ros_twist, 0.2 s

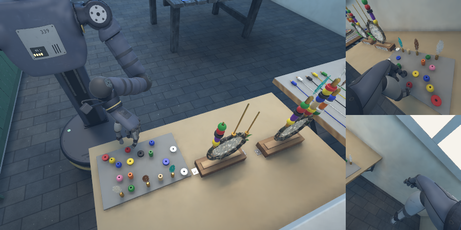R 540 -220 1035, 0 0 -100, 100 0 0, 96, tips 15 -12 123, 21 106 124, 4 106 125, -13 107 122, -28 104 102. L 528 173 777, 25 -23 -94, -68 -73 0, 18, tips 15 -23 124, 15 -71 126, 6 -43 74, -10 -40 66, -21 -39 59. Base. Camera 907 179 1362, -57 27 -77, 41 91 2

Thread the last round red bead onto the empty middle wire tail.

right_twist: {linear: {x: 0.000, y: 0.000, z: 0.000}, angular: {x: 0.00, y: 0.00, z: 0.00}}
right_gripper: {position: 0.096}
right_thumb: {thumb_x: 0.000, thumb_y: 0.000, thumb_z: 0.000}
right_index: {index_x: 0.000, index_y: 0.000, index_z: 0.000}
right_middle: {middle_x: 0.000, middle_y: 0.000, middle_z: 0.000}
right_ring: {ring_x: 0.000, ring_y: 0.000, ring_z: 0.000}
right_little: {little_x: 0.000, little_y: 0.000, little_z: 0.000}
left_twist: {linear: {x: 0.013, y: -0.015, z: -0.084}, angular: {x: 0.00, y: 0.00, z: 0.00}}
left_gripper: {position: 0.019}
left_thumb: {thumb_x: 0.000, thumb_y: 0.000, thumb_z: 0.000}
left_index: {index_x: 0.000, index_y: 0.000, index_z: 0.000}
left_middle: {middle_x: 0.000, middle_y: 0.000, middle_z: 0.000}
left_ring: {ring_x: 0.000, ring_y: 0.000, ring_z: 0.000}
left_little: {little_x: 0.000, little_y: 0.000, little_z: 0.000}
cmd_vel: {linear: {x: 0.000, y: 0.000}, angular: {z: 0.00}}
